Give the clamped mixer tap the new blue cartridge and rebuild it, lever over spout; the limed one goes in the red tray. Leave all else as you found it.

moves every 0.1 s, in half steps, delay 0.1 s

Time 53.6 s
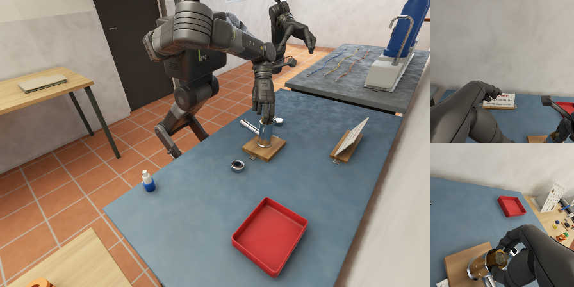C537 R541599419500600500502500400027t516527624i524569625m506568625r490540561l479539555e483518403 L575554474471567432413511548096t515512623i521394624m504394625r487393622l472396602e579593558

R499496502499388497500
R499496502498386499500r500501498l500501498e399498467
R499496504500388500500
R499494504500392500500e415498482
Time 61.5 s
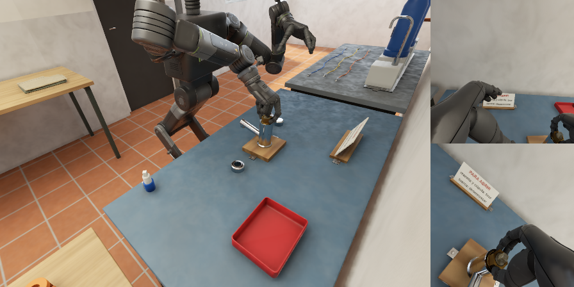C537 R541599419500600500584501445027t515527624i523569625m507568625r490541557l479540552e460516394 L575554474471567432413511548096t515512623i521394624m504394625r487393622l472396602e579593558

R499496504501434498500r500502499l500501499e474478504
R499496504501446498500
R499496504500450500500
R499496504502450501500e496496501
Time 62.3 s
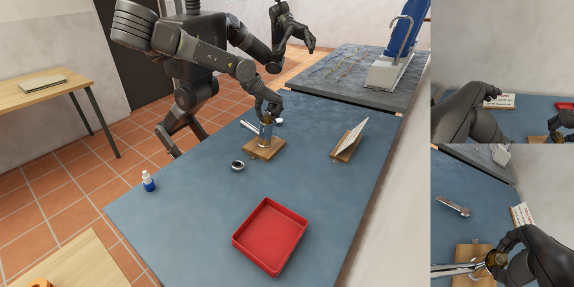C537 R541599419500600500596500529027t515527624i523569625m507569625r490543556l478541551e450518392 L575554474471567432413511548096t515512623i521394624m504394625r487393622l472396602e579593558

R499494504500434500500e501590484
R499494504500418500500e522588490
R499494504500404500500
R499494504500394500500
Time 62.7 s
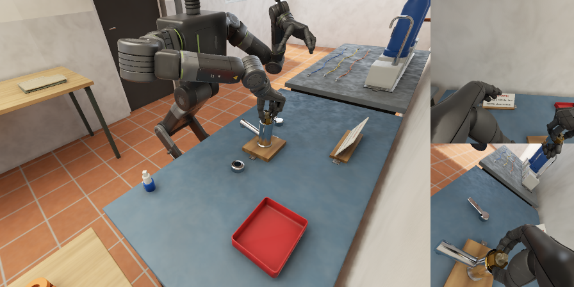C537 R541599419500600499573500568027t514527624i523569625m507569625r490543556l478541551e451535389 L575554474471567432413511548096t515512623i521394624m504394625r487393622l472396602e579593558

R497494503500388500500
R497494503500384500500e599510526
R497494503500392500500
R497494503497402501500e590490534
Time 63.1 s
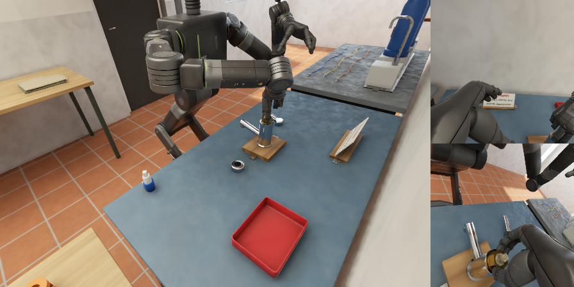C537 R541599419501600500506500600027t514527624i523568625m507568625r490543556l478541551e467542392 L576554474471567432413511548096t515512623i521394624m504394625r487393622l472396602e579593558

R497492503497428501500
R497492503497462501500e533484516
hold
hold
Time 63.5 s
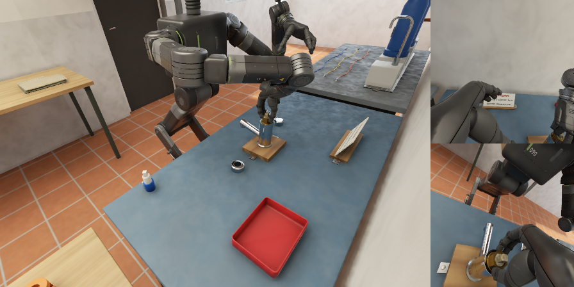C537 R541599420500600501457499590027t515526624i523568625m507568625r490543556l478541551e480541397 L576555474471567432413511548096t515512623i521394624m504394625r487393622l472396602e579593558

hold
Rt502520494i499491498m499492497l500501500
Rt501508498i500497499m500497499
Rt500499500i500501500m500501500l500499500
R497494501498502499500t500499500l500499500
R498496499498508499500t500499500i500502500m500502500
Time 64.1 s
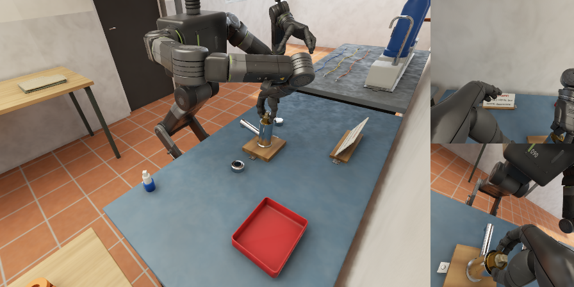C537 R541598420500600501456499590028t514525625i524568625m506567625r490543556l478542551e480541397 L575554474471567432413511548096t515512623i521394624m504394625r487393622l472396602e579593558

R498500499498518499500t500499500i500503500m500503500
R498500499498540499500t500495500i500506500m500505500r500499501l501500501
R498500499500566500500t501491499i500509500m500508500r500497503l501500503
R498500499500588500500t501493500i500506500r500498506l501499503e425496471
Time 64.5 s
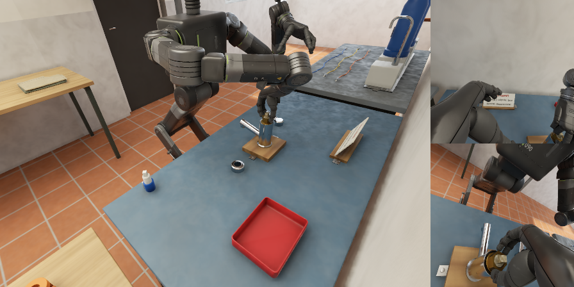C537 R541598420500600500468500595035t514522625i524571625m507571625r490543556l478541551e477541396 L576554474471567432413511548096t515512623i521394624m504394625r487393622l472396602e579593558

R498502499500604500500t501497500r500500505l501499506
R498500499500610500500r500500503l500499504e401478475
R498498499501612498500t500501500r500500502l500500503
R497498501501604498500r500500502l500500502e423462491
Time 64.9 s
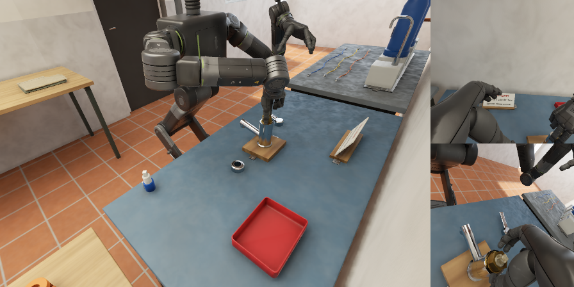C537 R541598419499600499535501594047t515515625i524577625m507577625r490541562l479540557e460539390 L575554474471567432413511548096t515512623i521394624m504394625r487393622l472396602e579593558

R497500501501592498500r500500502e444452497
R499498502501580498500r500500502
R499500502500572500500r500500502l501500501
R499500502502566501500
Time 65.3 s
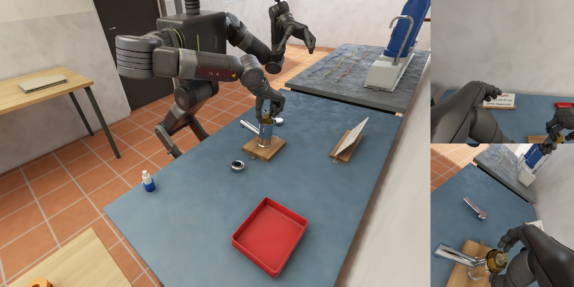C537 R541598419500600499582501557047t515516624i524577625m507577625r490541564l478539558e448530389 L575554474471567432413511548096t515512623i521394624m504394625r487393622l472396602e579593558

R499500502502564501500r500500501e498472506
R499500502500566500500e499512497
R499500502500572500500e501544490
R501496498501578498500
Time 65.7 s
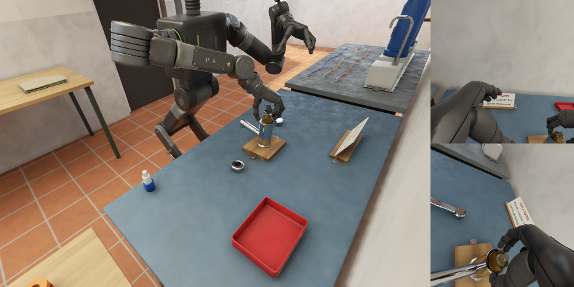C537 R540599420499600500600501509047t515516624i524577625m507577625r490541566l479539559e447526390 L575555474471567432413511548096t515512623i521394624m504394625r487393622l472396602e579593558

R501498498500588500500
R502500501500600500500
R504500501500610500500
R502500501500614500500e607500525
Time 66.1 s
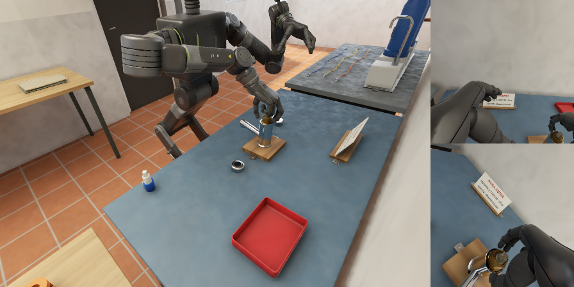C537 R540598420499600500591501458047t515516624i524577625m507577625r490541566l479539559e454531390 L575554474471567432413511548096t515512623i521394624m504394625r487393622l472396602e578593558

R500500500499614502500
R500500500499614502500e607506540
R499502502499614502500e602484549
R499502504499614502500e595450557
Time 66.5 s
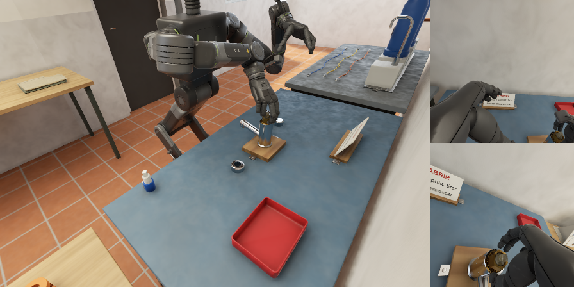C537 R541599419501600501525501403047t515516624i524577625m507577625r490541566l479539559e474532395 L575554474471567432413511548096t515512623i521394624m504394625r487393622l472396602e579593558

R497498501499606502500e576442557 Le499498504
R498498499499592502500e556456549
R498500499499560502500e534476532
R500498500500528500500
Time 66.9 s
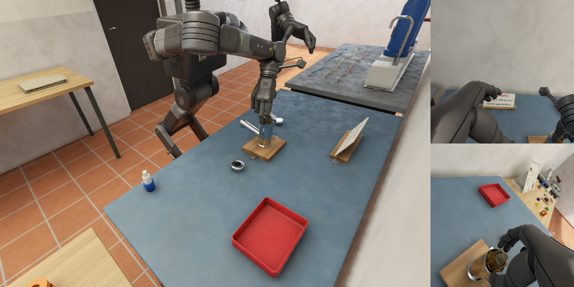C537 R541599420500600500454500411047t515516624i524577625m507577625r490541566l479539559e490524406 L575554474471567432413511548096t515512623i521394624m504394625r487393622l472396602e579593558

hold
hold
hold
Rt500504500i500496500m500496500
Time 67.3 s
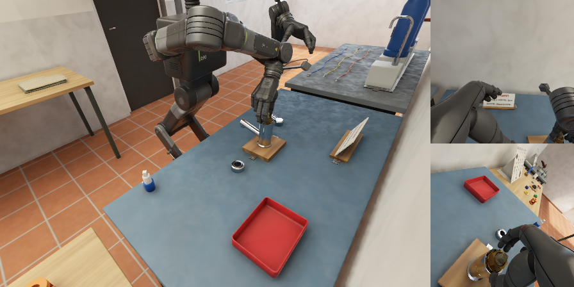C537 R541599420500600500443500418047t515516624i524577625m507577625r490541566l479539559e492522407 L575554474471567432413511548096t515512623i521394624m504394625r487393622l472396602e579593558

Rt500510500i500491500m500490500
Rt500512500i500488500m500488500
Rt500505500i500495500m500496500
R498500499500494500500t500505499i500498500m500498499r500500499
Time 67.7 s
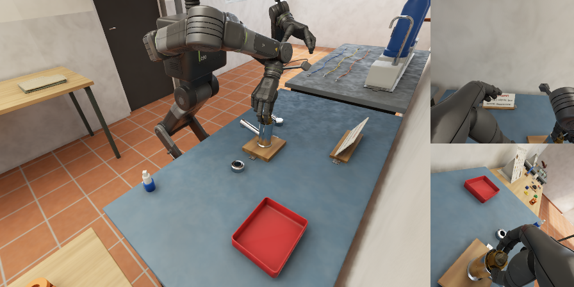C537 R541599420500600500443500418029t515525625i524569626m507569626r490541566l479539559e492522407 L575554474471567432413511548096t515512623i521394624m504394625r487393622l472396602e579593558

R499498502500482500500t501514496i499495498m499494497r500500497l500500498
R500498500500458500500t502523493i499489497m499489496
R498498499500434500500r500500497l501500497e467478484
R498496499500410500500t501523493i499486497m500487496r500500497
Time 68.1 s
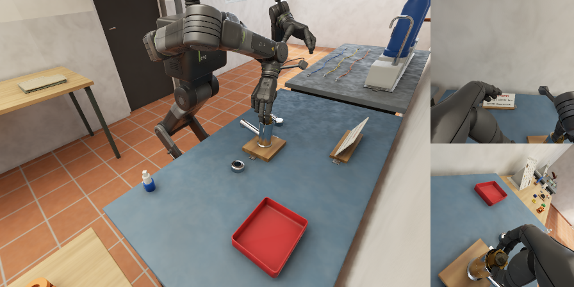C537 R541599420500600500461500408027t516527624i524569625m506568625r490541563l479540558e490521407 L575554474471567432413511548096t515512623i521394624m504394625r487393622l472396602e579593558

R498496499500394500500l501500498e436474470
R500496500500388500500m500488496r500500497l500500498
R499496502501386498500t502524492i498487496l500500498e409488461
R499496502501386498500
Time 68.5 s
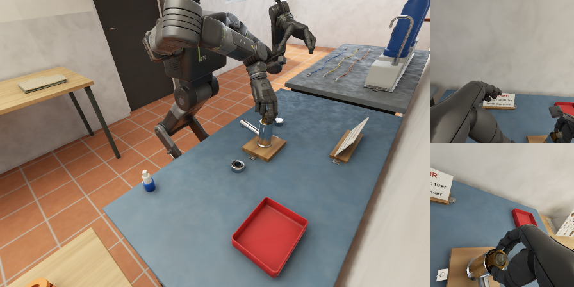C537 R541599419500600500532500405026t515526624i524568626m507568625r490540560l479540555e478517401 L575554474471567432413511548096t515512623i521394624m504394625r487393622l472396602e579593558

R499496504500386500500t502524492r500501497l500501498e394502463
R499496504500392500500
R499496504500396500500e421498484
R497496503501412498500r499501499l500501498
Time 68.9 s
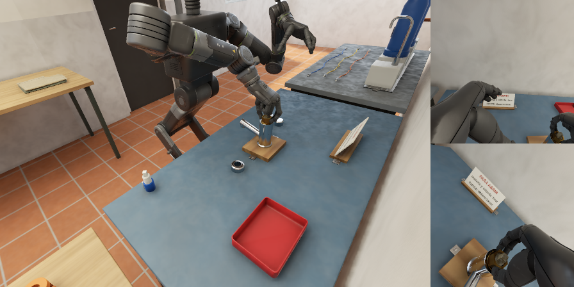C537 R541599419499600500590500456026t515527624i523569625m506568625r490541557l479541553e459517394 L575554474471567432413511548096t515512623i521394624m504394625r487393622l472396602e579593558

R499494504501434498500e477470507
R499496504502446501500
R499496502502450501500r500501499
R500498500502450501500e491510495
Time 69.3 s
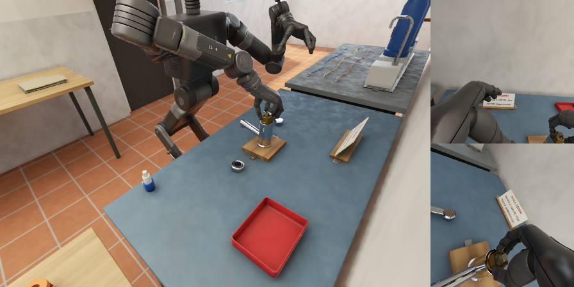C537 R541598420500600500600500502026t514527624i523569625m506568625r490542557l478541551e452513394 L575554474471567432413511548096t515512623i521394624m504394625r487393622l472396602e579593558

R500498500500450500500e483546482
R499498502500448500500e477574474
R499498502500446500500e482582476
R497498501500444500500e494584479
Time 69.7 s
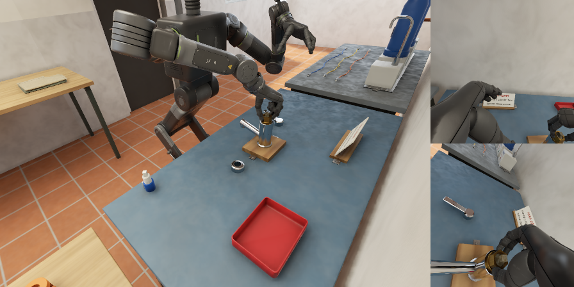C537 R541598420500600500593500537026t514527624i523568625m506568625r490543556l478541551e449520392 L575554474471567432413511548096t515512623i521394624m504394625r487393622l472396602e579593558

R499500502500428500500e510590487
R500500500500410500500e535586494
R499500502500406500500
R499498502501412498500
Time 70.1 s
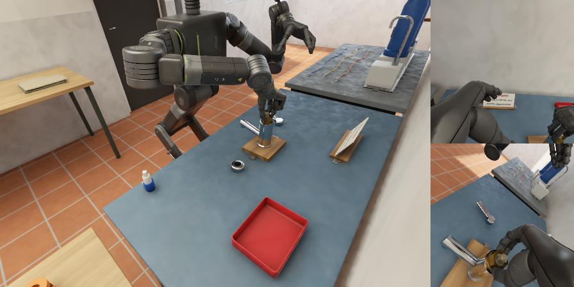C537 R541598419500600500561500579026t514527624i523568625m506568625r490543556l478541551e452538389 L575554474471567432413511548096t515512623i521394624m504394625r487393622l472396602e579593558

R499496502501440498500
R497496501500470500500
hold
hold
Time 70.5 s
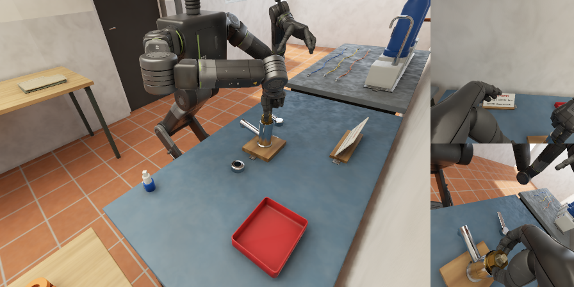C537 R541598420500600501530499596026t514527624i523568625m507568625r490543556l478541551e461542390 L575554474471567432413511548096t515512623i521394624m504394625r487393622l472396602e579593558

hold
R497474501
R497446501t504522493i499488497
R499418497e496462501
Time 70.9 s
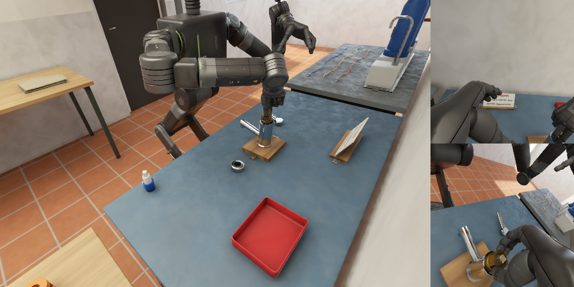C537 R541597420500600501530499595026t514527624i523568625m507568625r490543556l478541551e461542390 L575554474471567432413511548096t515512623i521394624m504394625r487393622l472396602e579593558

R501412490498502499500t503521494m499489496e501458503
R506432475500512500500t502520494e499464502
R510468461500522500500e492486500
R513510445500530500500i499489497m500490496e490504497
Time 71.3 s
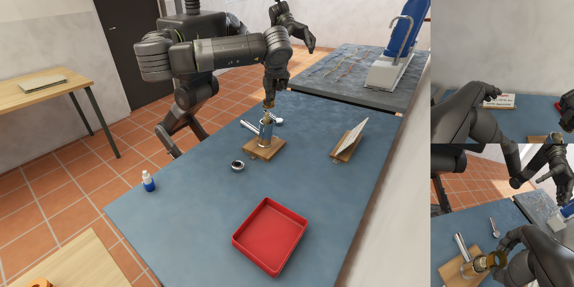C537 R541580416500600500535500594027t516526624i524568625m506568625r490543556l478541551e460534390 L575554474471567432413511548096t515512623i521394624m504394625r487393622l472396602e579593558

R513536437500534500500
R514556433502536501500
R515562431500536500500
R517564432500536500500
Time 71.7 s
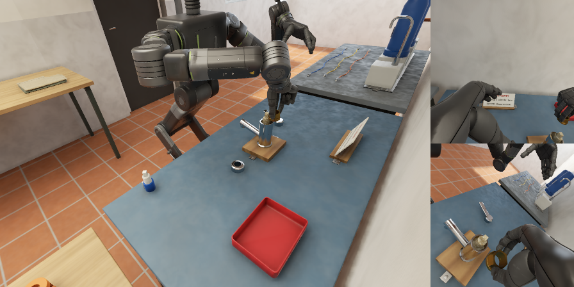C537 R545588403500600501556499583027t516526624i524568625m507568625r490543556l478541551e458537390 L575554474471567432413511548096t515512623i521394624m504394625r487393622l472396602e579593558

R516564434500536500500
R515566440501536498500e498524499
R513570445499534497500
R510576455498526499500
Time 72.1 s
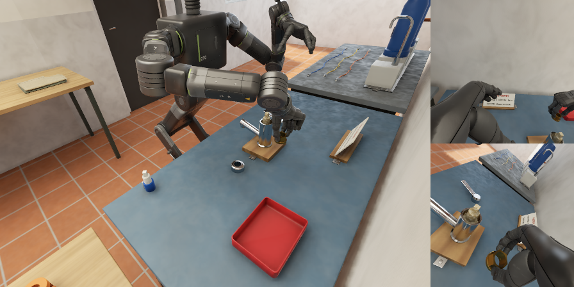C537 R548602390500600502575499566027t516526624i524568625m507568625r490543556l478541551e458543390 L575554474471567432413511548096t515512623i521394624m504394625r487393622l472396602e579593558

R509582465500518500500
R505582476500510500500
R502576486e516536509
R502562494e514528509
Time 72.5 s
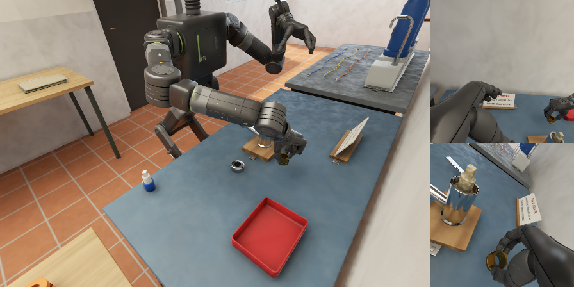C537 R549619383500600502582499557027t516526624i524568625m507568625r490543556l478541551e461551391 L575554474471567432413511548096t515512623i521394624m504394625r487393622l472396602e579593558

R501544498t501520494e513522506
R499532502e507518504
R499520502e503512503
R497512501e499506502
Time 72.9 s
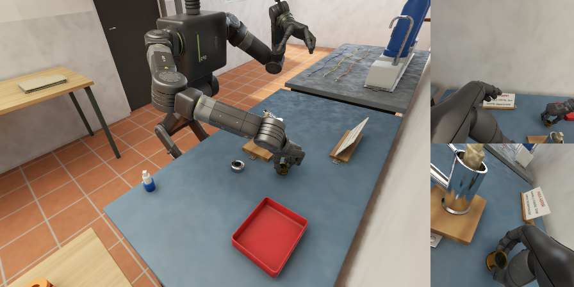C537 R550628383500600502582499557027t516526624i524568625m507568625r490543556l478541551e463557392 L575554474471567432413511548096t515512623i521394624m504394625r487393622l472396602e579593558

hold
R498500499
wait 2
Rt500510498i499494499m500495499
Rt499500500i500499500m500499500
Rt500499500i500501500m500501500
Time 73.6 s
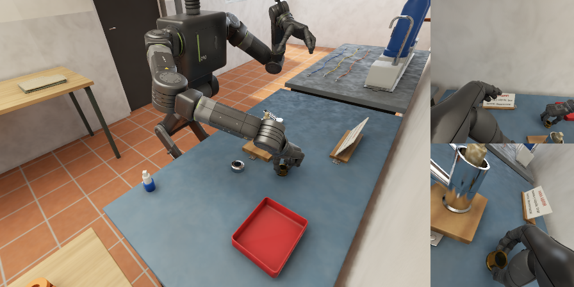C537 R550629383500600501582499557027t515526624i524568625m507568625r490543556l478541551e464557392 L575554474471567432413511548096t515512623i521394624m504394625r487393622l472396602e579593558

Rt500499500i500502500m500502500
Rt500499500i500503500m500502500
R500498500t500498500i500503500m500503500
R499484502t500492500i500507500m500507500r500500503l500500502
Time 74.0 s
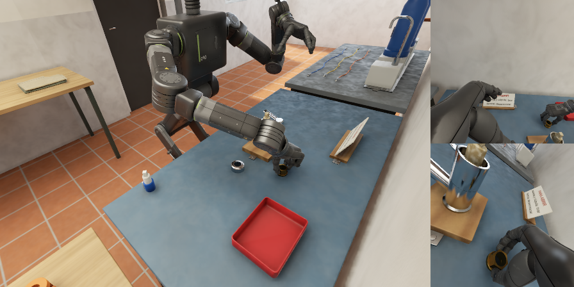C537 R549629383500600501582499557031t515524624i524571626m507570626r490543556l478541551e464557392 L575554474471567432413511548096t515512623i521394624m504394625r487393622l472396602e579593558

R501466504t500493500i500505500r500499504l500499503
R496448511500506500500r500498507l501498506
R493440523500514500500
R490440539498526499500m499500500r500500504l500500503
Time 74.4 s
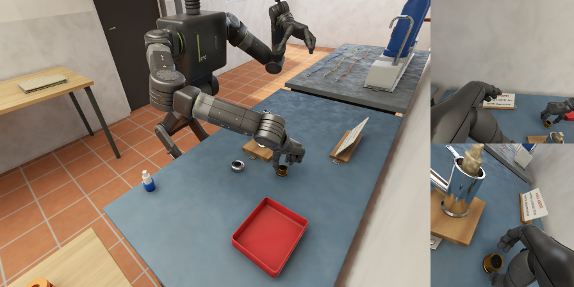C537 R550625383500600501582499557044t515518624i524576626m507576626r490542559l478541553e462554391 L575554474471567432413511548096t515512623i521394624m504394625r487393622l472396602e579593558

R488446551500532500500r500500502l500500502e447442488
R486448558500536500500r500500502l500500502
R484448560502536501500l501499502
R485448560502536501500r500500502l500500501
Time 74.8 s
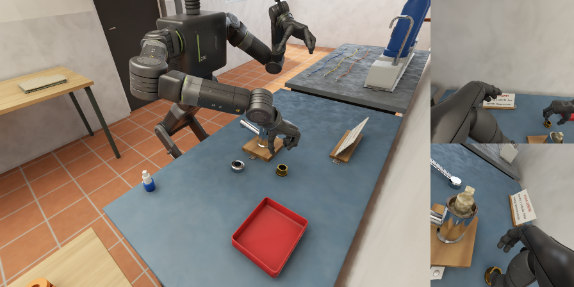C537 R547612392500600500593500538045t515517624i524577626m506577626r490541564l478540558e452543389 L575554474471567432413511548096t515512623i521394624m504394625r487393622l472396602e579593558

R485448560502538501500l500500501
R486448558500538500500
R486448558500538500500
R486448558500538500500
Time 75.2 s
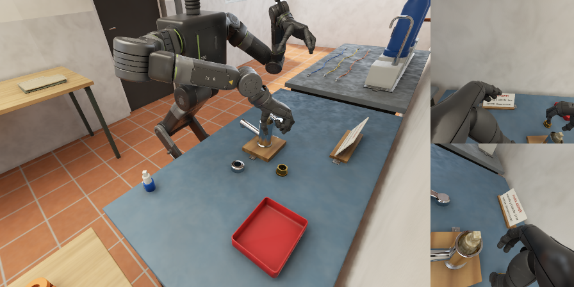C537 R544602404501600500599499513045t515517624i524577626m506577626r490541566l478539559e446531389 L575554474471567432413511548096t515512623i521394624m504394625r487393622l472396602e579593558

R486448558502538501500
R487450555501536503500r500499500e508460509
R489458549501532503500
R493474529500520500500
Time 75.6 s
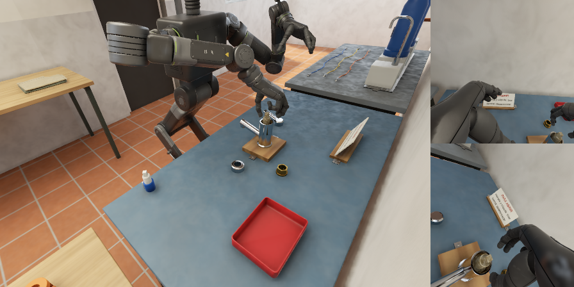C537 R541591416501600500599499487045t515517624i524577626m506577626r490541566l478539560e446523391 L575554474471567432413511548096t515512623i521394624m504394625r487393622l472396602e579593558

R496490511
hold
R500500500
hold
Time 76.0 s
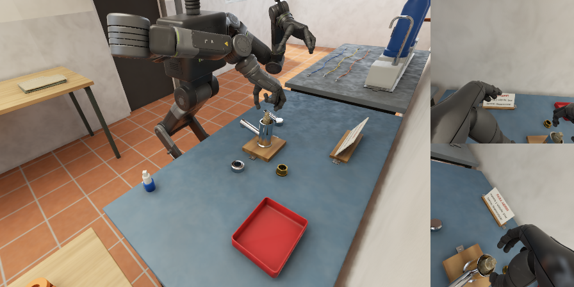C537 R541588419501600500598499478045t515517624i524577626m506577626r490540566l478539560e447521391 L575554474471567432413511548096t515512623i521394624m504394625r487393622l472396602e579593558

hold
hold
R499500502
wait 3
R499518502t500502500i499499500m500499500
R499538502t500507499i499496499m500496499r500500499l501500499
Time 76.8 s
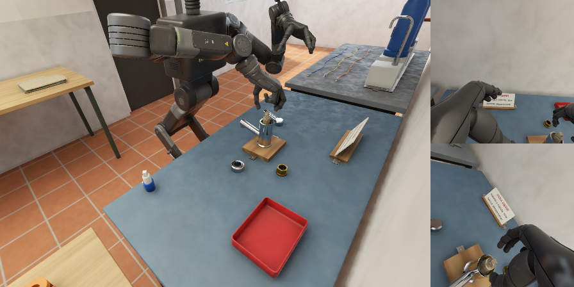C537 R541588420501600500598499478045t515517624i524577626m506577626r490540566l478539560e447521391 L575554474471567432413511548096t515512623i521394624m504394625r487393622l472396602e579593558

R500546500t500502500i500497500m500497500r500501500l501500500
R500542500t500505499i500497499m500497499
R498534499t501512498i500494499m500494498r500501498l500500498
R498526499t500503500i500499500m500498500r500499500l499500500
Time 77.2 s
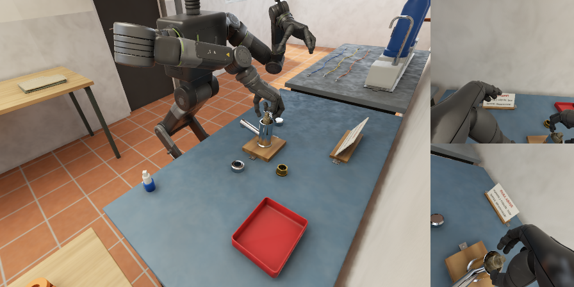C537 R541597420501600500598499478037t515521624i524573625m506573625r490541566l479539559e449525390 L575554474471567432413511548096t515512623i521394624m504394625r487393622l472396602e579593558

R498514499t500497501i500501501m500501501r500499500l500500501
hold
hold
Rt500502500i500497500m500497500
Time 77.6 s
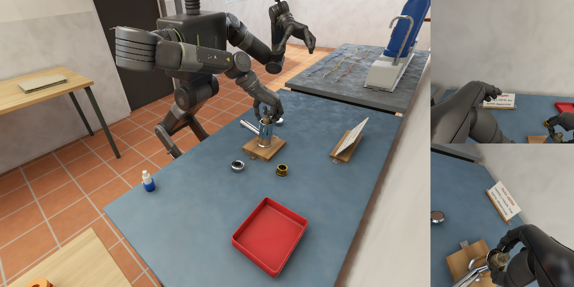C537 R541600420501600500598499478037t515521624i524573626m506573625r490540566l479539560e450527390 L575554474471567432413511548096t515512623i521394624m504394625r487393622l472396602e579593558

Rt500505500i500494500m500495500
hold
Rt500505500i500494500m500495500
Rt500504500i500494500m500495500
Rt500504500i500494500m500495500
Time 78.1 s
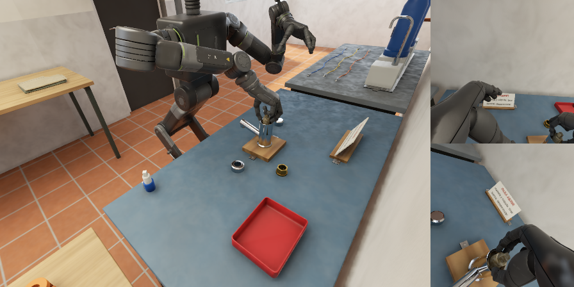C537 R541600420501600500598499478027t515526624i524567626m506568625r490540566l479539560e450527390 L575554474471567432413511548096t515512623i521394624m504394625r487393622l472396602e579593558

Rt500504500i500496500m500495500
Rt500504500i500500499m501500500
Rt500507498i499495498m500496498l500500499
Rt502520493i498488496m500490495r500501498l500500497
R499496502t503531486i497481493m499483492r500500497
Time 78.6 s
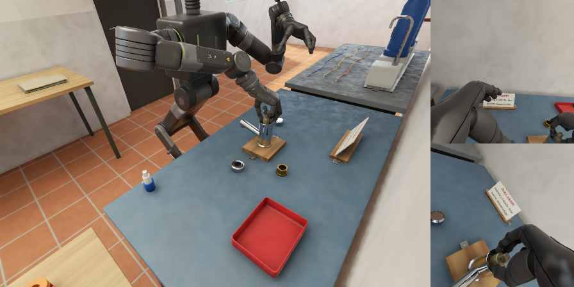C537 R541600420501600500598499478020t515530625i524564625m506565626r490540566l479539560e450527390 L575554474471567432413511548096t515512623i521394624m504394625r487393622l472396602e579593558

R500494500t504533485i497480493m499482492
R500490500t504533485m499482492r500500497l501501498
R500488500500500500500r500500497l501501498
R499486502l501501498
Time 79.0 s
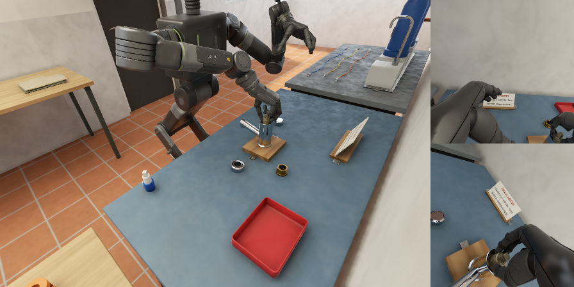C537 R541599420500600500598500478016t515532624i524562626m506563625r490540562l479540556e450527390 L575554474471567432413511548096t515512623i521394624m504394625r487393622l472396602e579593558

R499484502r500500497l500500498
R499480502
R499478502r500501497l500500498e499482504
R499478502
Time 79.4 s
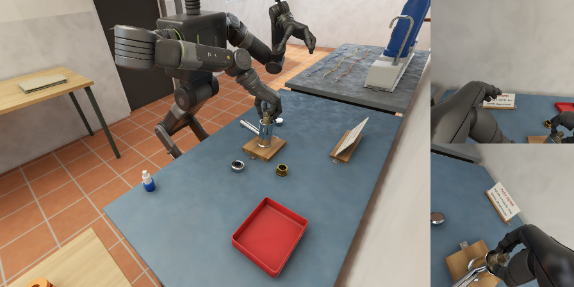C537 R541598420500600500598500478016t515532624i524562626m506563625r490540559l479540554e449526390 L575554474471567432413511548096t515512623i521394624m504394625r487393622l472396602e579593558

R499472502l500501498
R499468502r499501498
R499464502
R497468501
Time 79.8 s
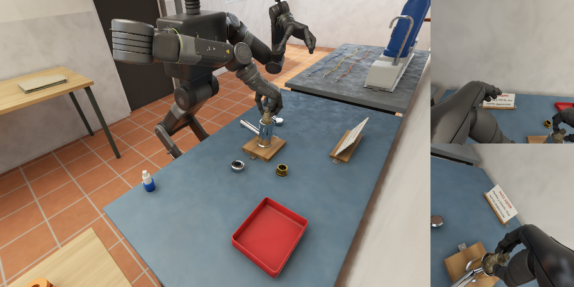C537 R541593420500600500598500478016t515532624i524562626m506563625r490541557l478541552e449523391 L575554474471567432413511548096t515512623i521394624m504394625r487393622l472396602e579593558

R499466502r500502499l500501499
R499464502
R499462502
R497468501
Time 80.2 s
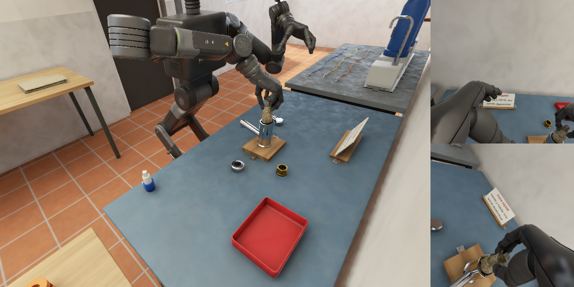C537 R541587420501600500598499479016t515532624i524562626m506563625r490543556l478542551e447521391 L575554474471567432413511548096t515512623i521394624m504394625r487393622l472396602e579593558

R498476499
R498492499
hold
hold
